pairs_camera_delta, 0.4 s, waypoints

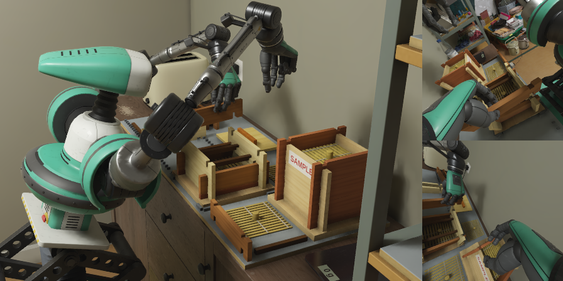R 153 -141 1440, 0 91 41, 49 -36 79, 31, tips 15 24 124, 24 70 125, 6 69 125, -10 40 66, -21 39 59. L 17 -102 1721, -18 90 40, -44 -44 79, 8, tips 15 -35 125, 23 -58 126, 5 -57 126, -10 -40 66, -21 -39 60. Base. Camera 842, 0 -91 -41

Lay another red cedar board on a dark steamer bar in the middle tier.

R: position x=+0 y=-1 z=+2 rotation rx=+0.0 ry=+0.0 rz=+0.0 grip=+1 thumb thumb_x=+0 thumb_y=+0 thumb_z=+0 index index_x=+0 index_y=-1 index_z=+0 middle middle_x=+0 middle_y=+0 middle_z=+0 ring ring_x=+0 ring_y=+0 ring_z=-1 little little_x=+0 little_y=+0 little_z=+0 | L: position x=+0 y=+27 z=+0 rotation rx=-0.4 ry=+2.6 rz=+1.2 grip=-8 thumb thumb_x=+2 thumb_y=-13 thumb_z=-4 index index_x=-1 index_y=+6 index_z=-2 middle middle_x=+0 middle_y=+5 middle_z=-3 ring ring_x=+0 ring_y=+0 ring_z=-1 little little_x=+0 little_y=+0 little_z=+0 | base forward=+0 left=+0 turn_left=+0.0
